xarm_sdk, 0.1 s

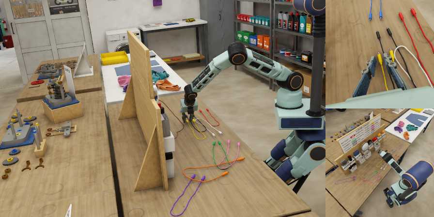R 623 -87 28, 20 -54 -82, -94 -34 0, 28. Base. Camera 286 1905 855, 22 -91 -34, -97 -20 -10
arm.set_servo_cartesian([623.4, -86.9, 28.3, 179.9, -35.0, -69.9])
arm.set_gripper_position(171)
base.move(0.0, 0.0, 0.0)

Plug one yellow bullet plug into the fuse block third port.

arm.set_servo_cartesian([623.5, -86.9, 23.6, 180.1, -35.0, -69.8])
base.move(-0.1, 0.0, 0.0)
